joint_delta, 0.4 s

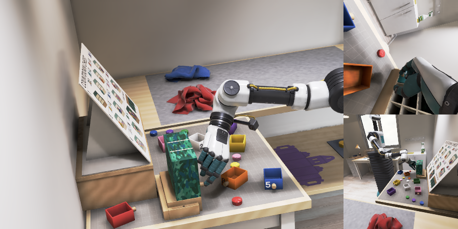R joints 37 20 62 60 -77 -112, 617 -299 70, 57 0 -82, 0 100 0, 22, tips 15 21 124, 15 72 126, 6 44 74, -10 40 66, -21 39 60. Torso joints 399. Base. Camera 807 858 772, -9 -91 -40, -98 15 -11

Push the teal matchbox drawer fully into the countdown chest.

R453517586504489562501t500500500i499501500m500500500r500500500l500500500 B500500500
